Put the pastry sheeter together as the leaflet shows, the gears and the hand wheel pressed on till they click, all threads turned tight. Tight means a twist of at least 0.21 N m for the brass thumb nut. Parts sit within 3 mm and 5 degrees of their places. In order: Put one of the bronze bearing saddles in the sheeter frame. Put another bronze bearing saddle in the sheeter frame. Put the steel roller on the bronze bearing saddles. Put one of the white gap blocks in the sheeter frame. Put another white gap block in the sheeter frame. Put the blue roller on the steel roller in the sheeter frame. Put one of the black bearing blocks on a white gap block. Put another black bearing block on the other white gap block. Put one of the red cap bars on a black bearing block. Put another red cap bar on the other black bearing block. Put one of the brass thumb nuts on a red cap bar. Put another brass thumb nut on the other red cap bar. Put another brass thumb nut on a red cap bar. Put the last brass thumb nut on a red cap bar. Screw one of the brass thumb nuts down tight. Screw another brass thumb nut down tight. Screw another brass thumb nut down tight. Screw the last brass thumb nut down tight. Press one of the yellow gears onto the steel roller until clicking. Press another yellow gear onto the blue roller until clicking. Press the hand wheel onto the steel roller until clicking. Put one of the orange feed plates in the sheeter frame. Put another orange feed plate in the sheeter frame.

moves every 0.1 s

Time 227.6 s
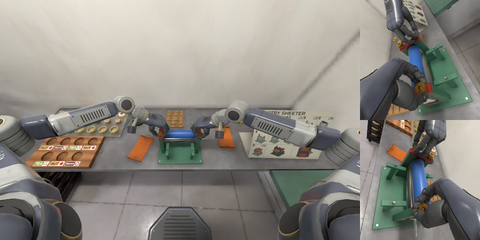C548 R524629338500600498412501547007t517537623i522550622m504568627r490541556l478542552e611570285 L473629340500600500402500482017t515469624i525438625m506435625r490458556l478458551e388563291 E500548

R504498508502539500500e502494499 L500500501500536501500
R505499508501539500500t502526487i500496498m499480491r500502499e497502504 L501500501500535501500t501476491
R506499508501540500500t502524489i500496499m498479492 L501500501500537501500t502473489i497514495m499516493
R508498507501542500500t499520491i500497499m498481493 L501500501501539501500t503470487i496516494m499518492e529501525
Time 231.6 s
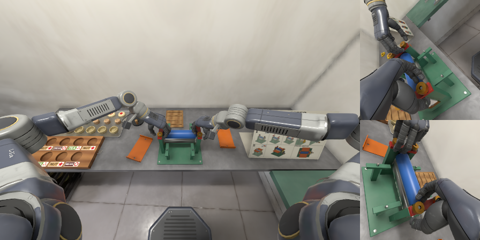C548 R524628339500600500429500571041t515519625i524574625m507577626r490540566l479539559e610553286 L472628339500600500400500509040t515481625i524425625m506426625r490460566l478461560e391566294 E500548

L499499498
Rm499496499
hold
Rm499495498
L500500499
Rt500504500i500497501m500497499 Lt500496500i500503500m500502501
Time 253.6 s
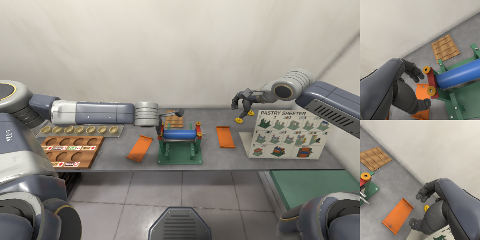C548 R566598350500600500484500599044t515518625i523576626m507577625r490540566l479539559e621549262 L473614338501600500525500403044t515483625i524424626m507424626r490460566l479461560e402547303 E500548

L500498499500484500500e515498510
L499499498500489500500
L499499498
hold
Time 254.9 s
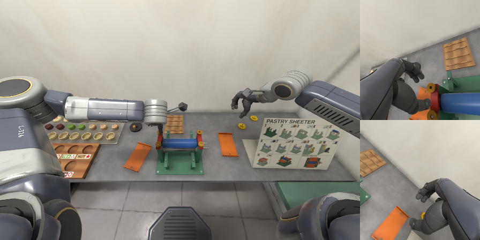C548 R566598349500600499484501599044t515518625i523576626m507577625r490540566l479539559e621549261 L473614338500600499541499409044t515483625i524424626m507424626r490460566l479461560e407547304 E500548

hold
hold
hold
hold
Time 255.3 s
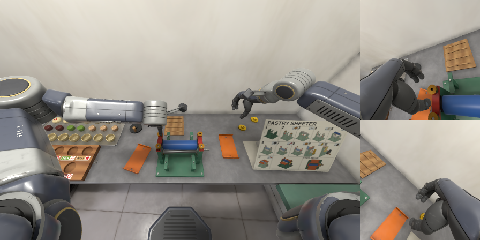C548 R566597349500600501484499599044t515518625i523576626m507577625r490540566l479539559e621549263 L473613338501600500541500409044t515483625i524424626m507424626r490460566l479461560e407547307 E500548

hold
hold
hold
hold
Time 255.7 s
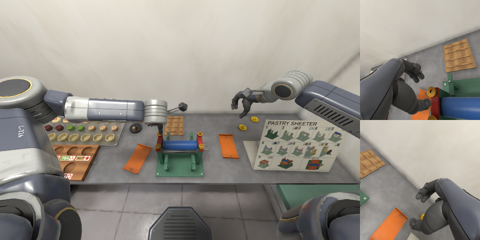C548 R566598349500600500484500599044t515518625i523576626m507577625r490540566l479539559e621549262 L473614338501600499541499409044t515483625i524424626m507424626r490460566l479461560e407547305 E500548

hold
hold
R496501499500495500500 L499507500
R493503499500488500500 L499515502
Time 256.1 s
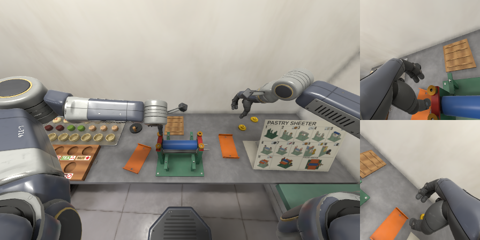C548 R566598349500600500481500598044t515518625i523576626m507577625r490540566l479539559e621550263 L473614338500600500541500409044t515483625i524424626m507424626r490460566l479461560e407547306 E500548

R490504498500483500500 L499517502
R488505496500479500500 L499514500
R485506495500474500500e500518506 L499508498501500500500
R483506494500470500500e497519511
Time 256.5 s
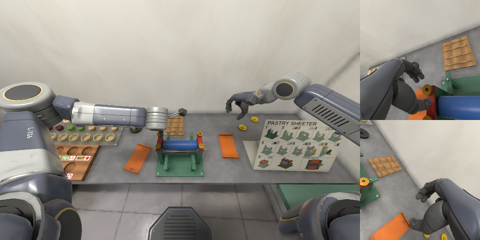C548 R561600348500600500451500587044t515518625i523576626m507577625r490540566l479539559e621557264 L473620339500600500541500409044t515483625i524424626m507424626r490460566l479461560e407551307 E500548

R482507494500468500500e496521514
R482508495501467500500e493522518
R482508495501467500500e491519520
R482507494500467499500e488515524
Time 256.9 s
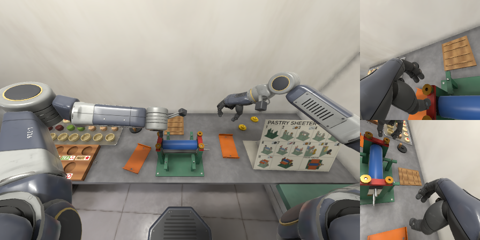C548 R553603346499600500416499554044t515518625i523576626m507577625r490540566l479539559e619565271 L472620339500600500541500409044t515483625i524424626m507424626r490460566l479461560e407551307 E500548

R482508494500467499500e486511526
R481508494500467500500e484509527
R482507494500467500500e481507529
R482507495500467500500e479505529
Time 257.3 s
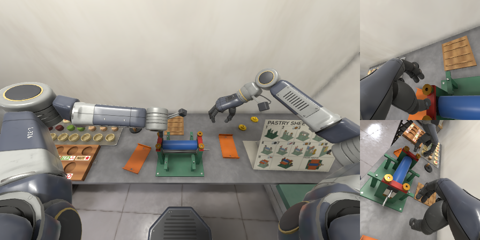C548 R545607344500600500400500507044t515518625i523576626m507577625r490540566l479539559e612569282 L472620339500600500541500409044t515483625i524424626m507424626r490460566l479461560e407551307 E500548

R482508495500467500500e477503529
R482508494501468500500e476502528
R482508494501468500500e473500529
R482507494500467499500e470500528
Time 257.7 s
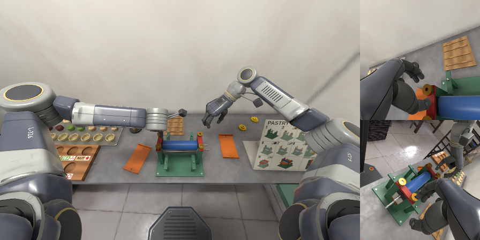C548 R538611342500600500409500459044t515518625i523576626m507577625r490540566l479539559e602570294 L473620339500600500541500409044t515483625i524424626m507424626r490460566l479461560e407551307 E500548

R482507494500467499500e468499527
R482508495500468500500e468498524
R482508495500468500500e467497522
R483507495500469500500e467496520
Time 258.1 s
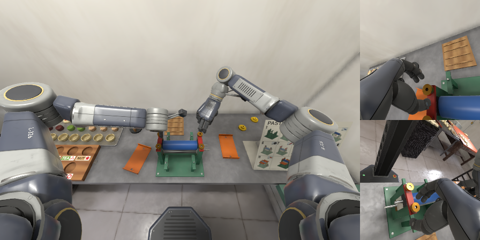C548 R530615340500600500440500420044t515518625i523576626m507577625r490540566l479539559e589570305 L473621338500600500541500409044t515483625i524424626m507424626r490460566l479461560e408551306 E500548

R486506495501474500500e473490516
R488505495501478500500e478487512
R492509496500485500500
R495512498500491500500
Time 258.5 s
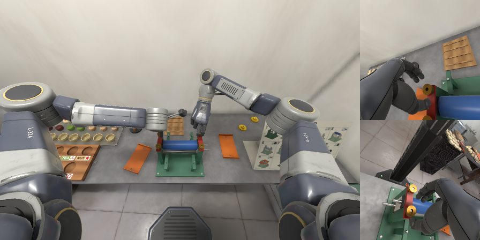C548 R525618339500600500469500405044t515518625i523576626m507577625r490540566l479539559e580566310 L473620338500600500541500409044t515483625i524424626m507424626r490460566l479461560e408551306 E500548

R498508499500496500500 L501499499
R500502499
R501500498
hold
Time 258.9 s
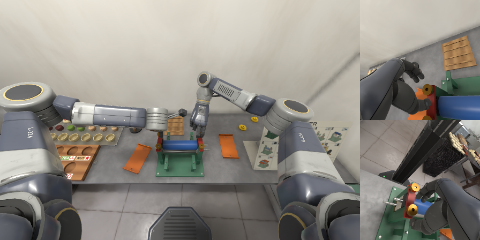C548 R524620339500600500473500404044t515518625i523576626m507577625r490540566l479539559e578567310 L473620338500600500541500409044t515483625i524424626m507424626r490460566l479461560e408551306 E500548

R500500498500499500500t500501500i500499500 L500500499500499500500t500497499i500501499m500501499
R500504499500492500500t501508499i500496500m500497500r500500499e491492504 L500504500500492500500i500502500m500502500
R501508499500484500500t500502500i500498500m500498500r500501500e486489506 L501508500500484501500t500498500
R501509499500481500500t501509498i500496499m500496499r500500499l500500499e483487507 L501510500500481501500
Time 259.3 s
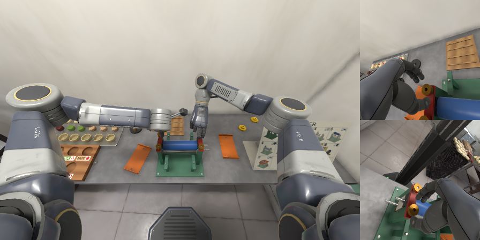C548 R524623339500600500485500401037t515522624i523573626m507575625r490540566l479539559e576565312 L473623339500600500552500415040t515480624i524425626m507425625r490460566l479461560e412553309 E500548

R500510499500481500500t500497500i500501500m500499500r500500501l500499500e484490505 L501510499500481500500
R499509499501481500500 L501509499500481500500
R500508498500482499500m500501501l500500501 L500508499500482500500e516508507
R500505498500489500500 L500505498500489500500e510503504
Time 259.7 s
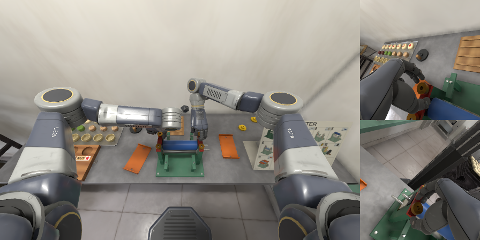C548 R524627339500600500513500401039t515520624i523574625m507574625r490540567l478539559e570563313 L473627339500600500574500433040t515481625i524426626m507426626r490460566l479461560e418558312 E500548

Le502502501
Rr500500499
hold
hold
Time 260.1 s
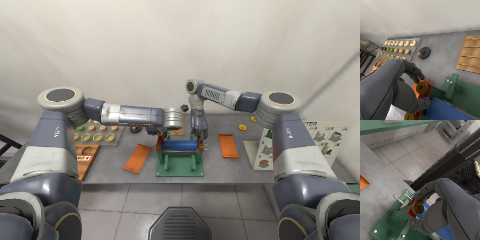C548 R524627339500600500516500401040t515519624i523574626m507574625r490540566l478539560e569563314 L473627339500600500576500435040t515481625i524426626m507426626r490460566l479461560e419558312 E500548

hold
R501499499
hold
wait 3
Re499509500
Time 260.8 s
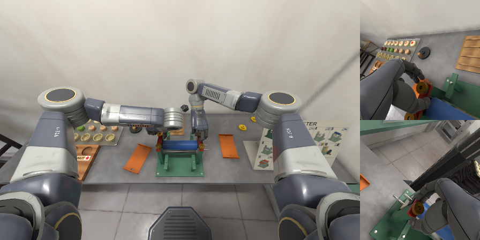C548 R524627339500600500516500401040t515519624i523574626m507574625r490540566l478539560e569563314 L473627339500600500576500435040t515481625i524426626m507426626r490460566l479461560e419558312 E500548

Re500514499
Rt500506500i500494500m500494500 Lt500493500i500507500m500507500
Rt500512500i500488500m500488500 Lt500487500i500513500m500513500
R500500498500501500500i500487500m500488500 L500500499500501500500t500487500i500513500m500513500
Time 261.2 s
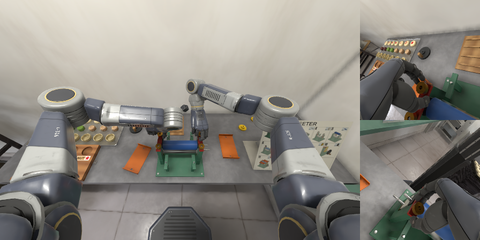C548 R524627339500600500516500401030t515524624i524569626m507569626r490540566l478539560e570566313 L473627339500600500576500435028t515475625i524432626m507431626r490460566l479461560e419558312 E500548

R500499498500503500500t500510500m500489500 L500500499500502500500t500497499i500503499m500502499
R500499499500505500500t500499500i500498500m500498499e499494501 L500500498500505500500t501493497i499503498m499503497r500500499l500500499
R500500500500511500500t501511497i499495498m499493497r500500499l501500498e502493500 L500500498500511500500t502482493i498507497m499508495r500500497l500500497
R500500500501519500500t502521492i498490496m499489494r500500497 L500499499500519500500t502474490i498513496m499513495
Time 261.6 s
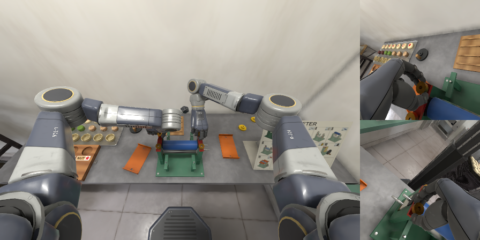C548 R524627339500600500507500400021t515528624i524563626m507566626r490540566l479539560e571564313 L473627339500600500570500428020t516470624i524435625m506434625r490460565l479460559e417557312 E500548

R500500499501530500500t503527490i498486495m499484493l501500497e518503495 L500499499500530500500t502476491i498513496r500500497l501500497e478489489
R501499499500538500500r500500497 L499499499500537500500t501476491i498514495m500513495r500500497l501499498
R501499499500541500500t502526490i498485495m499483493r500500497l501500497 L499498499500540500500m500513495l501499498e464487478
R501499499500541500500r500500497e534506483 L499499499500541500500i498513496r500500497l500500498e464487475
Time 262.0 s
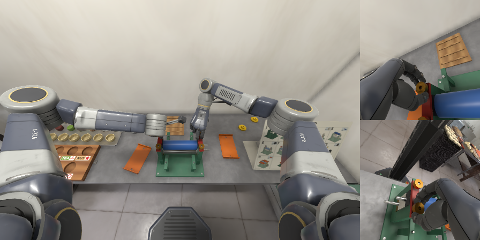C548 R525627339501600500457500410018t516531624i524562625m507565626r490540562l479539556e582567309 L473627339499600500525500403018t516469624i524436625m506435625r490460561l479460555e405552305 E500548

R501499499501541501500i497486495r500500497l500500498 L499499499500541500500t501475490l500500498
R501499499501541501500r500500497l500500498 L499499499500540499500r500500497l500500498e469487472
R501499499500541500500 L499499499500540499500
R501499499500540500500r500501498l500501498 L499499499500539500500t500476491r500499498l500499498
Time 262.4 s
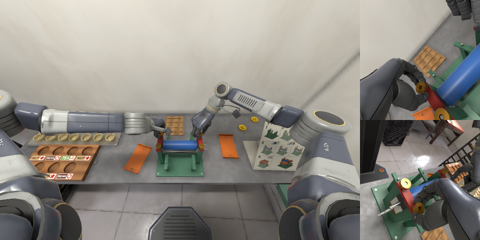C548 R525627339501600500413500451018t515530624i524562625m507565626r490540559l479539554e597569299 L473627339499600500464500407018t516469624i524436625m506435625r491460558l479460553e393546294 E500548

R501499499501534500500 L499499499500534500500e488492485
R502499499501529500500 L499499500500528499500e489506489
R502499500501527500500r499501499l500501499 L499499500500526499500r499499499l500499499e490511492
R502499499501527500500 L499499500500526500500
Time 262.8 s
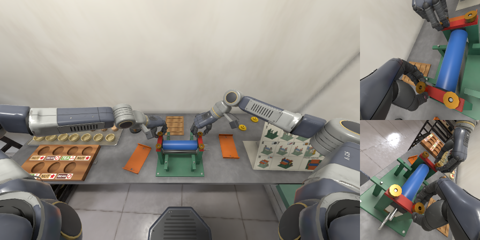C548 R525627338500600500400500495018t515531624i524562625m507565626r490541558l479540552e606569290 L473627339500600500426500432018t516469624i524436625m506435625r490459557l478459552e388546289 E500548

R502499499501527500500e512487487 L499499500500526500500e493533497
R502500499500527500500r500501499l500501499 L499499500499526500500r500498499
R502500499500529500500e507476493 L499499500499529500500
R502500499500532499500 L500499500499532500500
